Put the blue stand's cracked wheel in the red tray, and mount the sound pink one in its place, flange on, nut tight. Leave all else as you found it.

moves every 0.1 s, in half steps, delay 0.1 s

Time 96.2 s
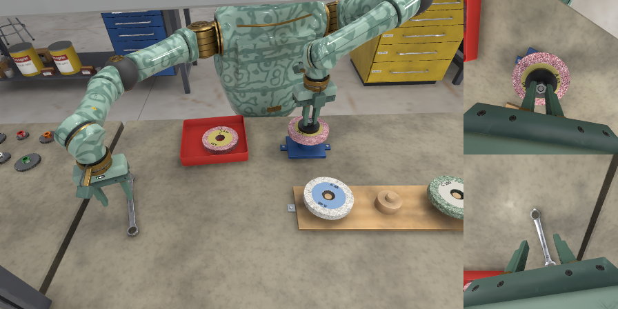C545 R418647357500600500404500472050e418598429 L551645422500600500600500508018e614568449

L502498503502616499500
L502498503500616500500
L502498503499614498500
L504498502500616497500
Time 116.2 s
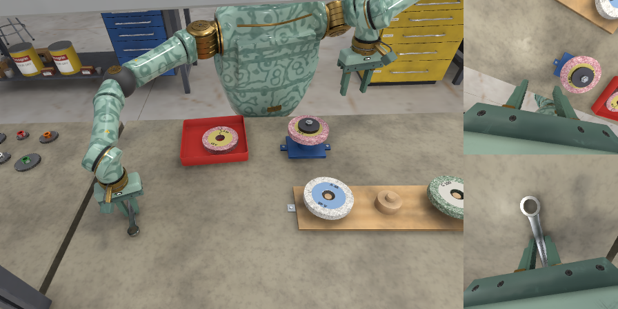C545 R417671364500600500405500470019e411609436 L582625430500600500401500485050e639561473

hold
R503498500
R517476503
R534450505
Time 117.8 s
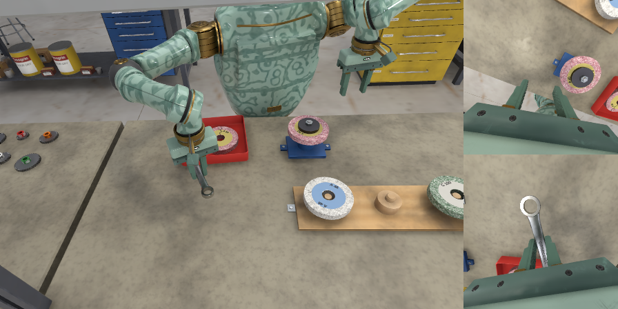C545 R475642372500600500408500461019e425598423 L582625430500600500401500485050e639561473

R612492517500496500500
R612492517502494499500
R613492519502494499500
R610492519500496500500
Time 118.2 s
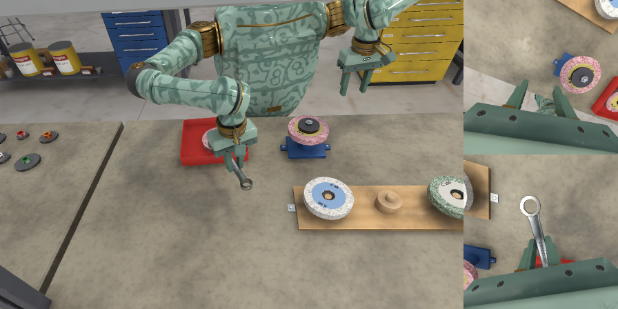C545 R496641375500600500409500459019e435598417 L582625430500600500401500485050e639561473

R610492519499496498500
R612492517499494498500
R612492517500494500500e591502483
R612492517500496500500
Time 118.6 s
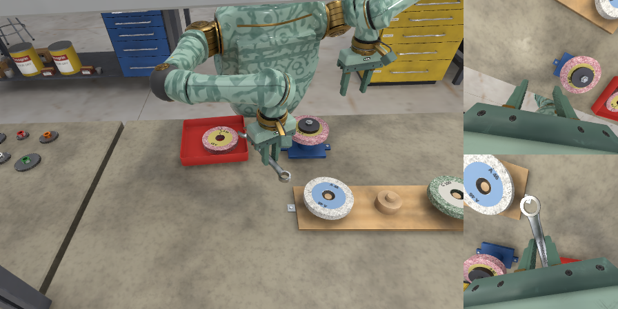C545 R522640379500600500411500455019e458597410 L582625430500600500401500485050e639561473

R612492517500496500500
R610490519499494498500
R610490519
R612492517499496498500
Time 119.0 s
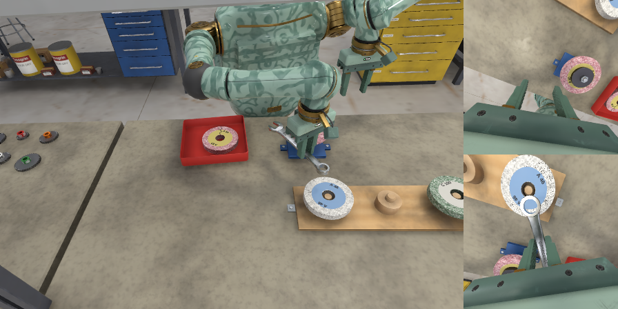C545 R543639382500600500412500453019e474596410 L582625430500600500401500485050e639561473

R611492516500496500500
R609494514500494500500
R597500514
R578510512
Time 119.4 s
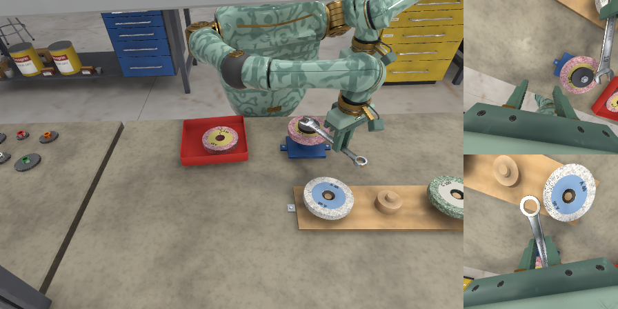C545 R566638385500600501414500450019e499594416 L582625430500600500401500485050e639561473

R546528506
R518538501
R500526497
hold
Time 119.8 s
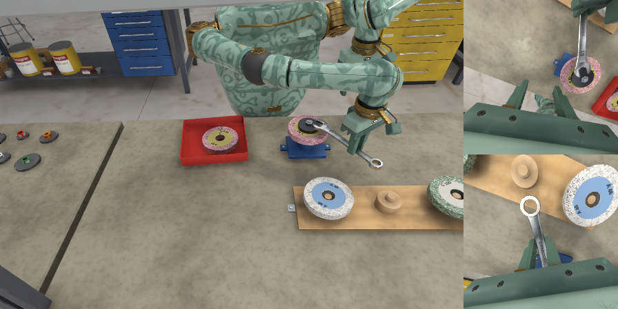C545 R575644387500600500414500450019e512596423 L582625430500600500401500485050e639561473

hold
hold
hold
hold
hold
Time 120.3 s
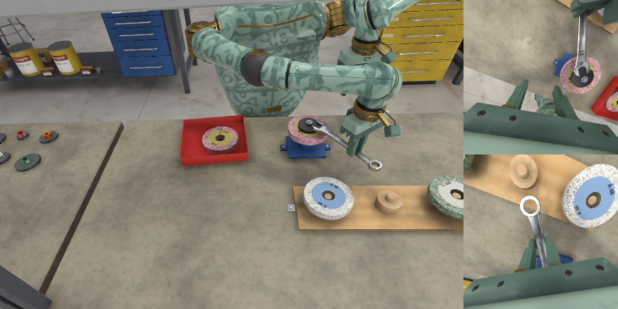C545 R574644386500600500414500450019e512597422 L582625430500600500401500485050e639561473

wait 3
R494498509
R492498516
R489498515
R489498508
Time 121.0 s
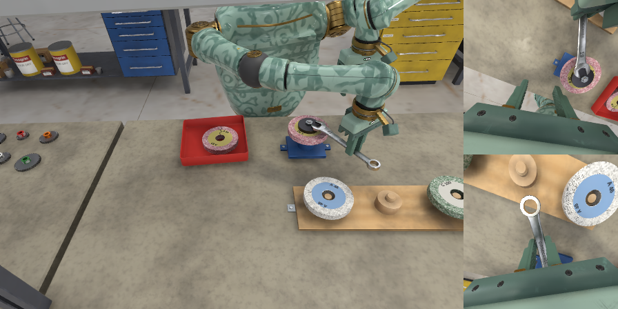C545 R574644388500600500414500450019e509597421 L582625430500600500401500485050e639561473

R488498501
R486498495500504500500
R473498487500518500500
R460498482501528502500e464512484
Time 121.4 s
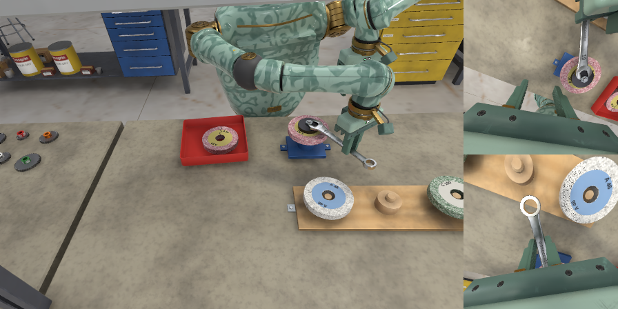C545 R572644388500600500413500451019e506597419 L582625430500600500401500485050e639561473

R463498487501524502500
R475498496501514502500
R480498503498508501500
R479498505500510500500
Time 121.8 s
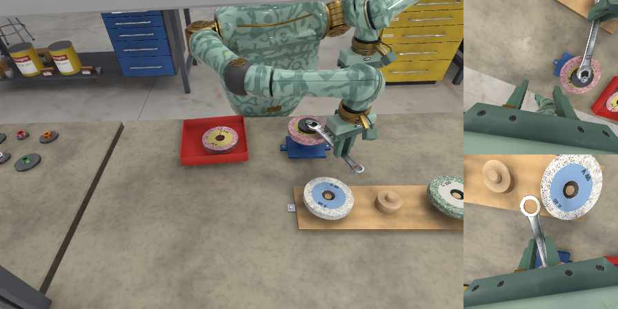C545 R565644385500600500405500468019e498599415 L582625430500600500401500485050e639561473

R480498510501508502500
R483498515501506502500
R489500518
R492502516
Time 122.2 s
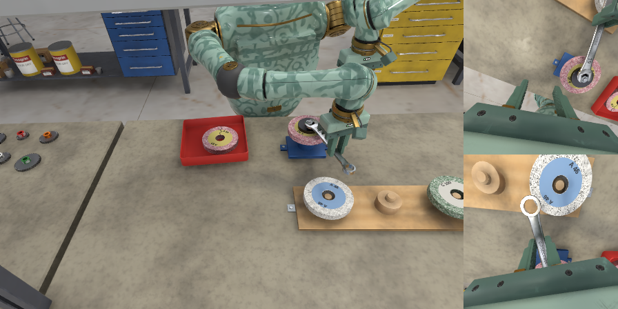C545 R561644387500600500404500474019e495600414 L582625430500600500401500485050e639561473

R495502511
hold
hold
hold
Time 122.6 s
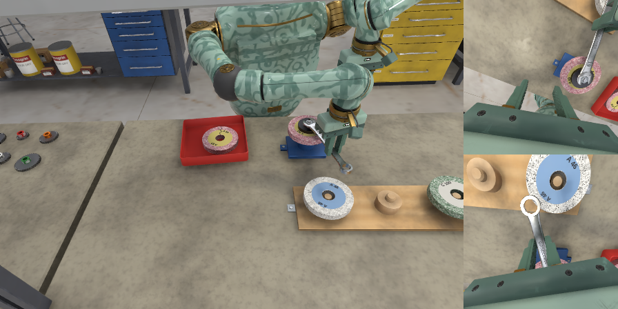C545 R561645388500600500403500474019e493600413 L582625430500600500401500485050e639561473

R479498505500514500500
R460498502500530500500
R450498502503538500500
R448500506504538502500
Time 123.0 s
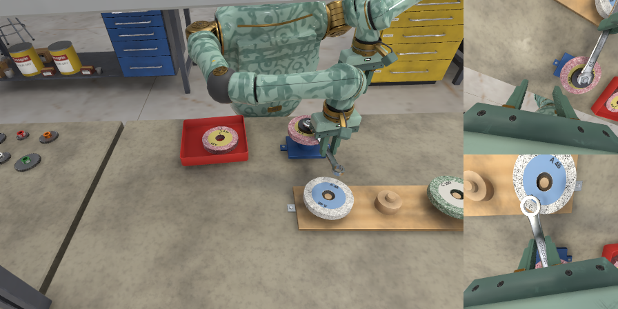C545 R556645387501600499401501489019e489601412 L582626430500600500401500485050e639561473

R448498511504538502500
R448498513504538502500
R447498519504538502500
R447498522504538502500
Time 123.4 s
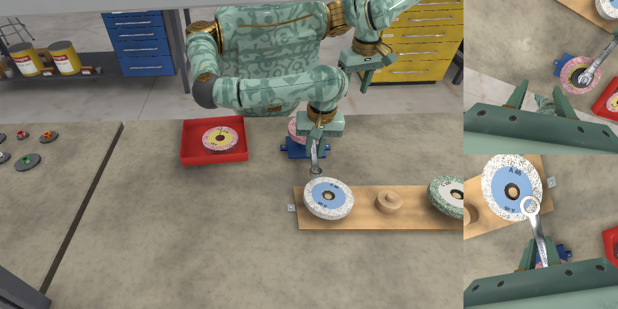C545 R545645387501600498402501522019e476604410 L582626430500600500401500485050e639561473

R449498525504536502500
R450498529504536502500
R449498535504538502500e453504500
R451498538505538504500
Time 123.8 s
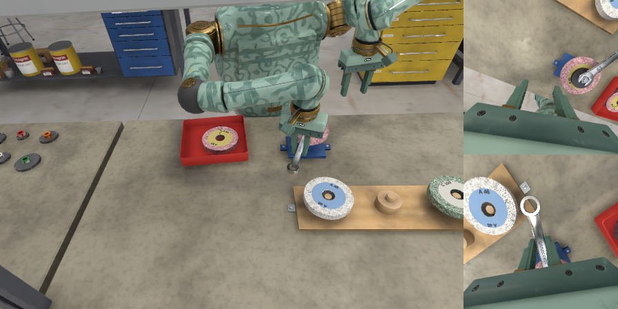C545 R537645390501600498411502545019e469607409 L582626430500600500401500485050e639561473

R453498541505536504500
R454498546505536504500e456500505
R455498550507538502500e459500505
R459498555507538502500e462506506
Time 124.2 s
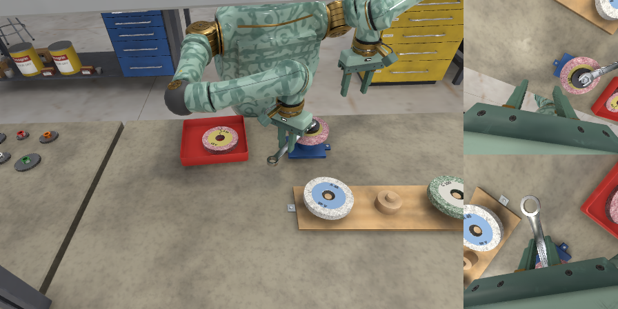C545 R529645395501600497427503569019e460608410 L582626430500600500401500485050e639561473

R463498557507536502500e468502506
R465498560507536502500e470502507
R468498565507538502500e475508506
R472498567507538502500e479506505
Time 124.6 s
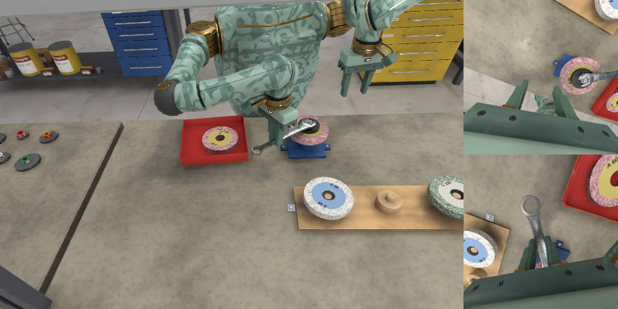C545 R522645402501600497450504587019e453608411 L582626429500600500401500485050e639560473

R476498569508536501500e484502505
R480498571510536503500
R484498573510536503500
R488498575508538501500e498508501
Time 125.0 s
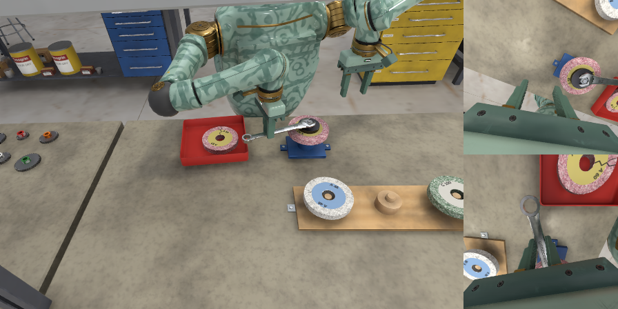C545 R518645412501600496480504598019e448610412 L582626429500600500401500485050e639561473

R495498578508538501500
R498498578508536501500
R505498578508536501500
R509498577510536500500
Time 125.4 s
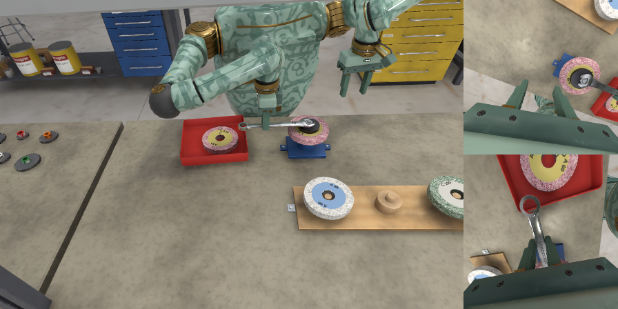C545 R518645422500600496509504599019e450611412 L581626429500600500401500485050e639561473

R512498571510530500500
R514498564510522500500
R502494506500496500500
hold
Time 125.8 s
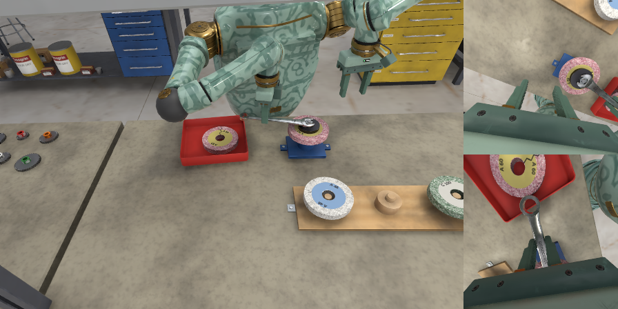C545 R518645427499600496524504597019e453613412 L581626429500600500401500485050e639561473

hold
hold
R503500500
hold
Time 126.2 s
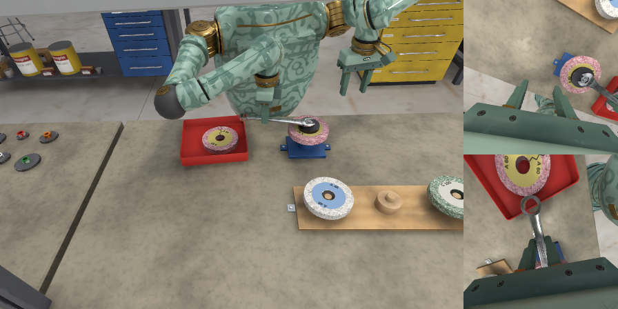C545 R518645427500600496521504598019e452613412 L582625430500600500401500485050e639561473

R502498499503494500500
R501498494507490500500
R501498494507492500500
hold
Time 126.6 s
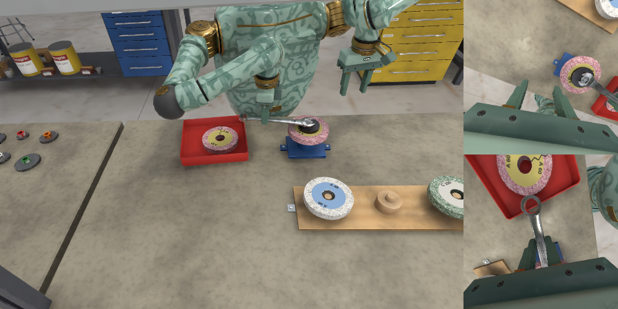C545 R518645426500600499519501598019e451613412 L582625430500600500401500485050e639561473

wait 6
R498500497
R485498496
R468494494
R452486493
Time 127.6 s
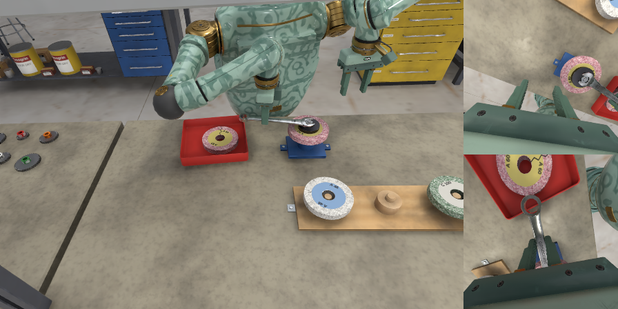C545 R518645426501600500518500598019e450613412 L582625431500600500401500485050e639561473

R445476489
R451466487
R472464493500496500500
R472476486500484500500
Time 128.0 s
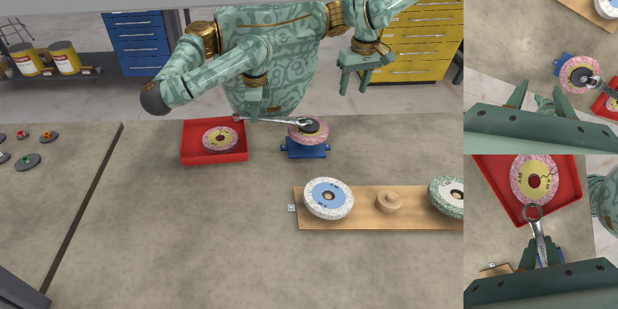C545 R508640424500600500517500599019e440608415 L581625430500600500401500485050e639561473

R457492472500472500500
R443502463500464500500
R440504459499464498500
R443504460499464498500
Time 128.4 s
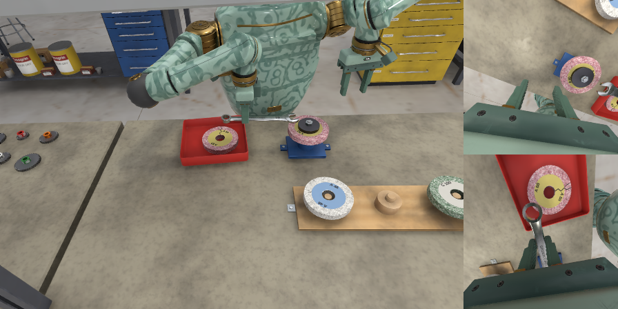C545 R499638418500600500495500600019e428605421 L581625430500600500401500485050e639561473

R443504460500462500500
R440504459498462501500
R439504458499464498500
R442504458499462498500
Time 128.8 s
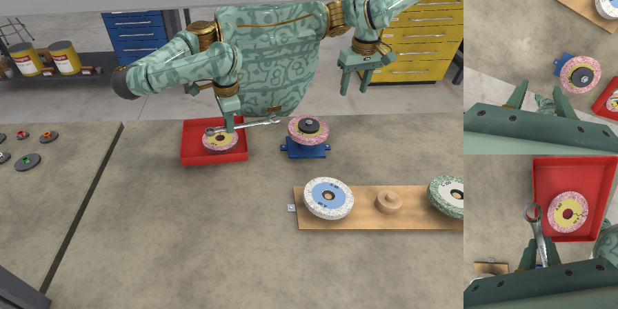C545 R486640409500600500469500595019e418603429 L582625430500600500401500485050e639561473

R442502458500462500500
R442502458498464501500
R442504458498464501500
R440504459499462498500
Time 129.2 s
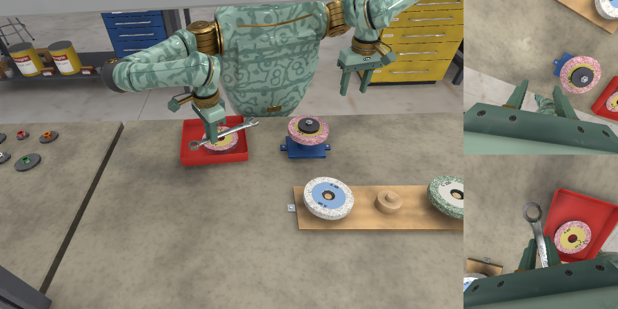C545 R474641400500600500444500583019e411601435 L582625430500600500401500485050e639561473

R440504459499462498500
R442504458500462500500
R442504458500464500500
R442504458500464500500
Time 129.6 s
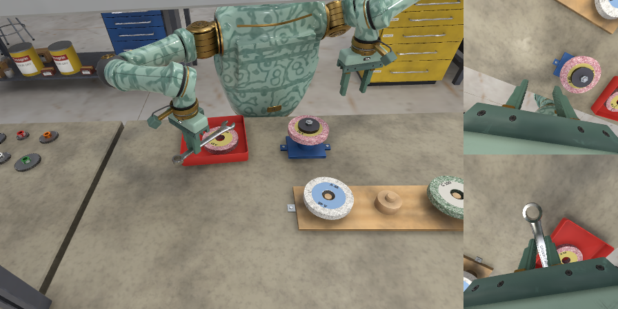C545 R463642393500600500426500567019e408601438 L582625430500600500401500485050e639561473

R442504458497462500500
R442502458497462500500
R442504458500462500500
R442504458500462500500
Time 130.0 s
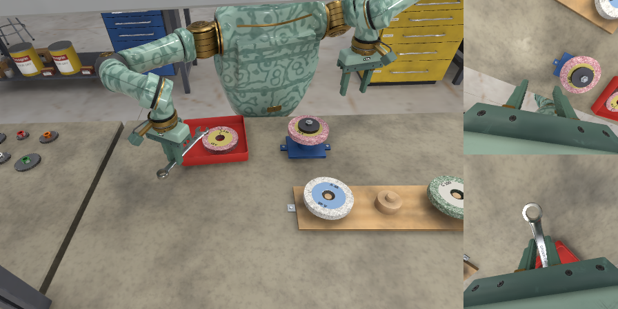C545 R450643384500600500410500545019e407600441 L582625430500600500401500485050e639561473

R442508458500462500500
R443514460500464500500
R446522463500464500500
R450530465498462501500
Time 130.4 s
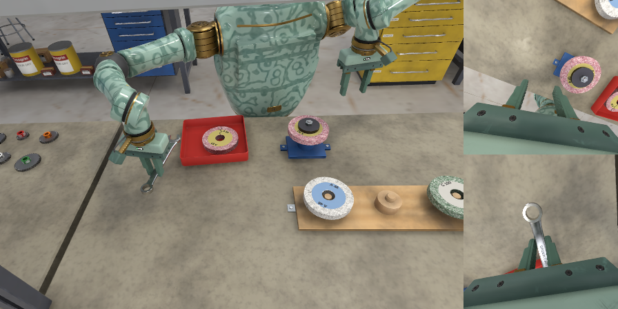C545 R438645375500600500402500519019e407600440 L582625430500600500401500485050e639561473

R452540465498462501500
R459548468500462500500
R463554473499462498500
R467556475499462498500
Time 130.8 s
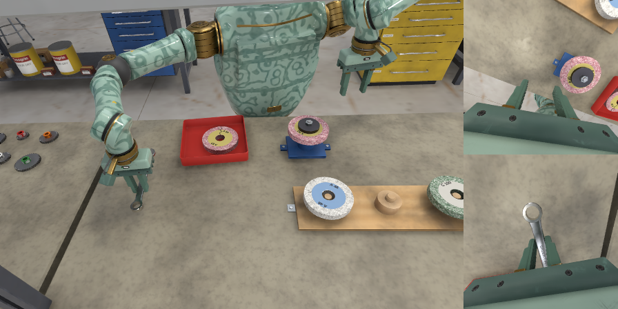C545 R426655367500600500401500488019e409603437 L582625430500600500401500485050e639561473

R469556478500466500500
R473554480500478500500
R478548484
R486536491
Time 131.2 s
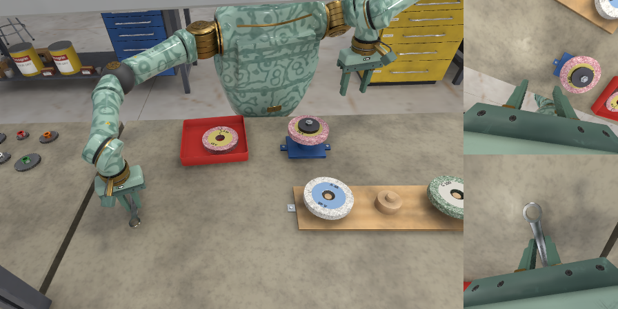C545 R420666363501600500405501468019e412606435 L582625430500600500401500485050e639561473

R496524498
R500512500
R501506502498500501526
hold
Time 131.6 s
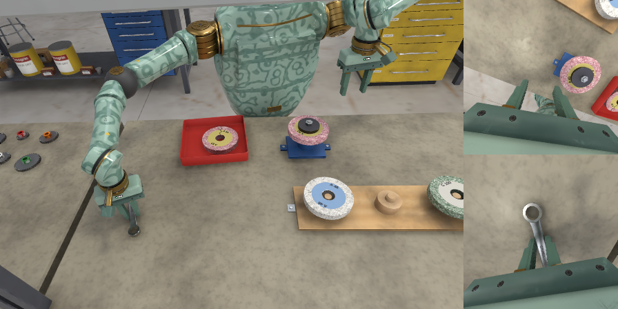C545 R418671361500600500405500468019e413608433 L582625430500600500401500485050e639561473

hold
R500502500
hold
hold
R500474500
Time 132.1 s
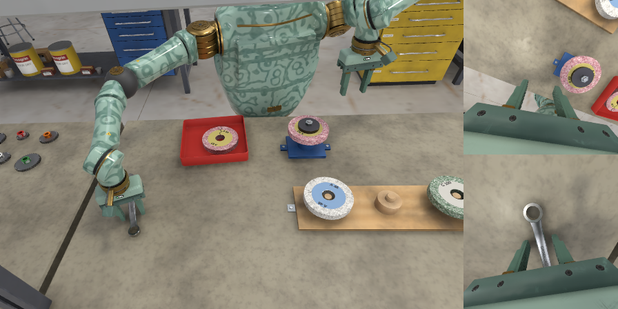C545 R419671361500600500405500468045e413608433 L582625430500600500401500485050e639561473

R500442500
R500412500
R500402503
R501410502
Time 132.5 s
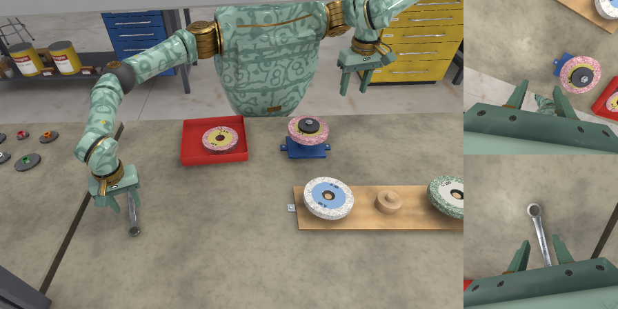C545 R419656361500600499405500468045e412602434 L582625430500600500401500485050e639561473

R500432500
R500462500
hold
hold
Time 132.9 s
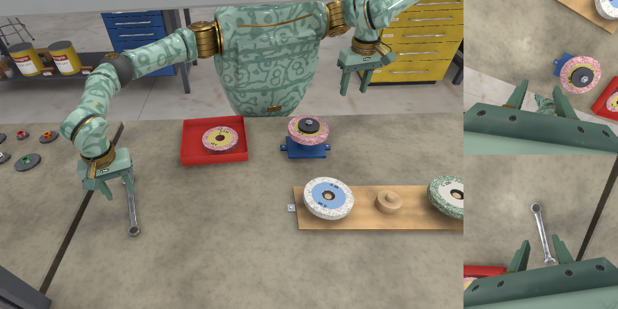C545 R419647361500600500405500468045e413598434 L582625430500600500401500485050e639561473

hold
hold
hold
hold
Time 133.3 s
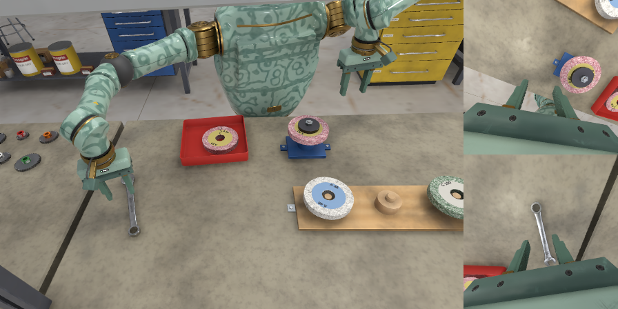C545 R419647361500600500405500468045e413598433 L582625430500600500401500485050e639561473

hold
hold
hold
hold
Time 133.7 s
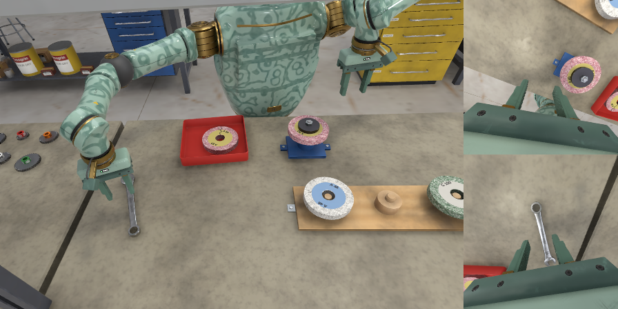C545 R419647361500600500405500468045e413598433 L582625430500600500401500485050e639561473

done
